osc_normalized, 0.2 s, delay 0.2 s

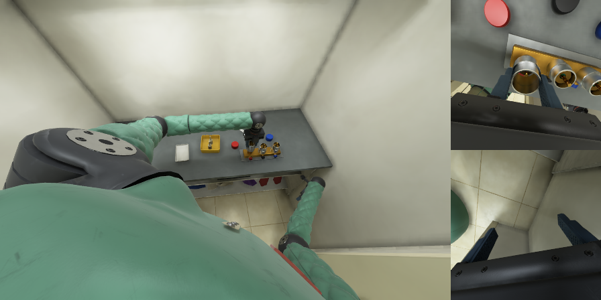R 732 -232 577, 0 0 -100, 95 -30 0, 110. L 671 219 924, 0 0 -100, 67 -74 0, 46. Base. Head 34 55. Camera 124 44 1678, 46 31 -83, 56 -83 0

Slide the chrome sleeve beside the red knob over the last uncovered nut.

[0.000, 0.000, 0.000, 0.000, 0.000, 0.000, -1.00, 0.003, 0.002, -0.003, 0.000, 0.000, 0.000, 0.35, 0.000, 0.000, 0.000, 0.000, 0.000]
